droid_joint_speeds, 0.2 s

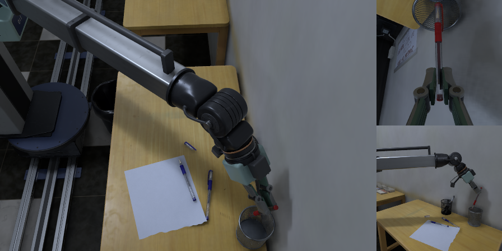R joints 43 95 266 276 -5 -55 9, 873 -795 211, 41 -49 -77, 77 64 0, 8. Torso joints 564. Base. Camera 706 -1044 880, 2 56 -83, 100 -4 -1

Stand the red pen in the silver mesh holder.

[0.00, -0.17, -0.006, -0.006, -0.01, 0.19, -0.01, 1.00, 0.000, 0.000, 0.000, 0.00]
